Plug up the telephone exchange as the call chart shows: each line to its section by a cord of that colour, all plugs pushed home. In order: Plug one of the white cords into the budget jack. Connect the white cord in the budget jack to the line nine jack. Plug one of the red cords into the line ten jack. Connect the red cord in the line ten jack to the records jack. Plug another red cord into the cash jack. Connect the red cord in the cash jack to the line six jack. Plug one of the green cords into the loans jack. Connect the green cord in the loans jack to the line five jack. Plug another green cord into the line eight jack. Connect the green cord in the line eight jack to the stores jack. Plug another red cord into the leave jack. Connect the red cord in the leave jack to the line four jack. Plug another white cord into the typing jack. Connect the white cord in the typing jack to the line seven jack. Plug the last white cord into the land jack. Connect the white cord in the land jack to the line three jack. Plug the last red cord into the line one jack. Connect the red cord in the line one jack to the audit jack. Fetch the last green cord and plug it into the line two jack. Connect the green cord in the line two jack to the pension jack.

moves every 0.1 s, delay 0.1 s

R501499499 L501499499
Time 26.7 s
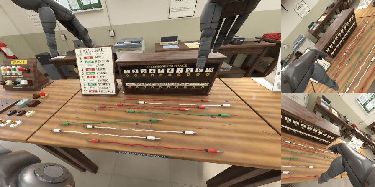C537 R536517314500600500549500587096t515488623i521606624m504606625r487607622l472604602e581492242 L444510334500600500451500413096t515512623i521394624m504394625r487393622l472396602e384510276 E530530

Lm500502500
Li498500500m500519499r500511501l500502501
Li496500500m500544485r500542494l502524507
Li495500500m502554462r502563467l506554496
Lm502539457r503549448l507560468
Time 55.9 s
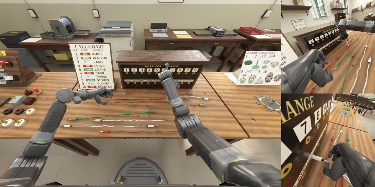C547 R558629390492591542599511496007t518531607i518563608m507544573r490541564l478540558e556608296 L451613345552585501449532420007t518469606i518438608m506456574r490460566l479461560e393611258 E500546

R501489444500491500500r500499501e521533462 L507503499497496500500
R501488438500490500500r500499501l501499501 L507503499496496500500
R501488437500488500500 L507504499496495501500
R502488445501483499500 L508504499495494501500
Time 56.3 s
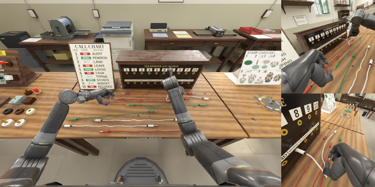C547 R559624368487590541599510508007t518531606i518563608m507544574r490540566l479539559e565620280 L453614345552585500454528416007t518469606i518438608m506456574r490460566l479461560e394611258 E500546

R501490455503476498500e532515458 L509505499495493501500
R501491469505471497500e537509461 L510506500494493501500
R501492480507469497500e539503463 L510507500494493501500
R501493488508466497500e542498464 L510507500494493501500
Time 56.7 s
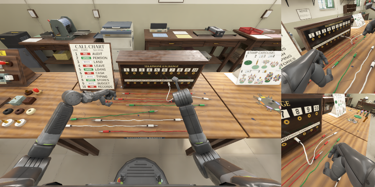C547 R559621351476589540590505542007t518531606i518563608m507544574r490540566l479539560e579625264 L457617345551586498462520410007t518469606i518438608m506456574r490460566l479461560e396613259 E500546

R501494491508464497500e544492465 L510506500494493501500
R500494494509463497500e546487467 L510506500494493501500
R500493496510463497500e546481471 L509506500495493501500
R500493498510464497500e546475477 L508506500495494501500
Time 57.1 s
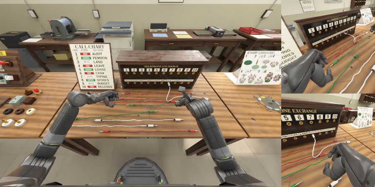C547 R558618348461586534558494581007t518531606i518563608m507544574r490540566l479539560e598620251 L460620345550586496472512405007t518469606i518438608m506456574r490460566l479461560e399615260 E500546

R500494500509464497500e545469483 L507505500495494500500
R500494501509464497500e543464491 L506504500496495500500
R499494502509463497500e540462498 L506504499496496501500
R500494502510464497500e533463506 L505504500497496501500
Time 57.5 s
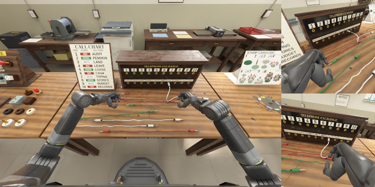C547 R557616346451584521509480598007t518531606i518563608m507544574r490540566l479539560e615606247 L463623345551586494479506402007t518469606i518438608m506456574r490460566l479461560e401616261 E500546

R501493503510465498500e523470513 L504503501497496500500
R500494502509467498500e510483517 L503503500497497500500
R499494502508470498500e499495521 L503502500498498500500
R498495501506477498500 L502501500499498500500
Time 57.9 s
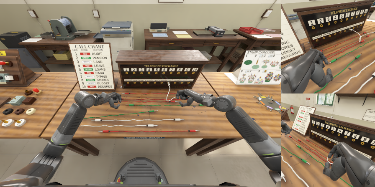C547 R556614346447585507461469587007t518531606i518563608m507544574r490540566l479539560e621598254 L465624345550586493484501401007t518469606i518438608m506456574r490460566l479461560e403617262 E500546

R499496501504484499500 L501501500
R499497500502492499500 L500500499499499500500
R499498500501497500500
hold
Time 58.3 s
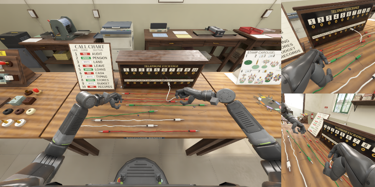C547 R556612346448585501445465576007t518531606i518563608m507544574r490540566l479539560e619598257 L466624345551586493486500401007t518469606i518438608m506456574r490460566l479461560e404617262 E500546

hold
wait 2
R499500500 L498500500
R498500500
L498500500
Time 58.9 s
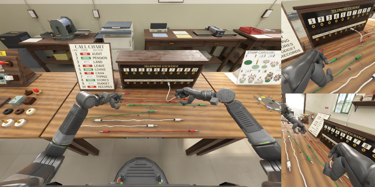C547 R556613346447585501445465576007t518531606i518563608m507544574r490540566l479539560e619598258 L465624345550586493486500401007t518469606i518438608m506456574r490460566l479461560e404617262 E500546

L499500500
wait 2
B500499500
B500494500
B500488500
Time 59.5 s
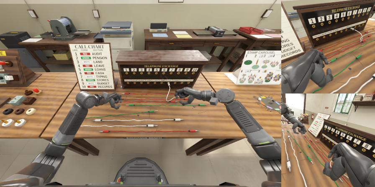C547 R556612346448585501445465576007t518531606i518563608m507544574r490540566l479539560e620598258 L465625345551586493486500401007t518469606i518438608m506456574r490460566l479461560e404617262 E500546

B500481500
B500475500
B500470500
B500464500
